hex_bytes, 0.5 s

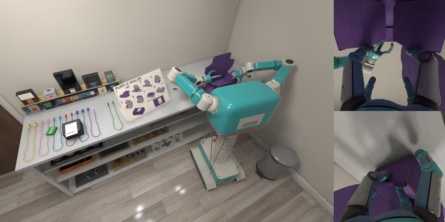R 659 910 1297, -22 85 48, -85 8 -53, 14, tips 0 -9 123, 73 0 121, 0 19 126, -54 0 118. L 454 860 1239, 91 12 41, -37 71 60, 96, tips 0 52 123, 54 0 125, 0 -58 123, -58 0 124. Base. Camera 973, 0 73 69, 100 0 0

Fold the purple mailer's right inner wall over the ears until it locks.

7757D48737C58C6389FEF80080080080080080080080080080080080080A8008048027FD7F732480D80C80581B7ED7F7800800800800800800800800800
